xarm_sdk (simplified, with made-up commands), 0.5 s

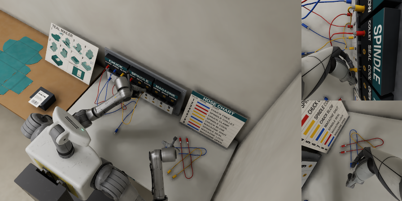R 516 -299 140, 43 69 -59, 27 -72 -64, 12, tips 16 31 122, 18 71 124, 7 47 80, -11 43 72. L 718 4 201, 62 -68 -39, 5 -47 88, 1, tips 18 -37 122, 22 -61 123, 7 -48 68, -11 -47 60. Base. Camera -201 -482 1715, 49 23 -84, 53 -84 8
right.set_servo_cartesian([515.9, -298.8, 139.8, -132.6, -29.5, -7.5])
right.set_gripper_position(94)
right.move_thumb(16.5, 31.3, 122.5)
right.move_index(17.7, 70.9, 124.0)
right.move_middle(6.9, 47.1, 80.2)
right.move_ring(-10.7, 43.2, 71.5)
left.set_servo_cartesian([717.6, 4.1, 201.4, 114.1, -14.7, 35.7])
left.set_gripper_position(8)
left.move_thumb(17.5, -37.3, 121.8)
left.move_index(21.7, -60.6, 123.2)
left.move_middle(7.0, -48.5, 67.8)
left.move_ring(-10.7, -46.9, 60.3)
base.move(0.0, 0.0, 0.0)

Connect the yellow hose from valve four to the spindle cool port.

right.set_servo_cartesian([516.0, -298.9, 139.7, -132.7, -29.6, -7.5])
right.set_gripper_position(95)
right.move_thumb(16.0, 31.0, 122.4)
right.move_index(17.4, 71.2, 123.9)
right.move_middle(6.9, 47.2, 80.4)
right.move_ring(-10.7, 43.3, 71.0)
left.set_servo_cartesian([733.5, 5.3, 201.7, 115.4, -12.9, 37.9])
left.set_gripper_position(0)
left.move_thumb(16.5, -51.4, 116.9)
left.move_index(22.1, -47.3, 115.7)
left.move_middle(6.9, -47.7, 68.3)
left.move_ring(-10.7, -46.3, 60.4)
base.move(0.0, -0.1, 0.0)
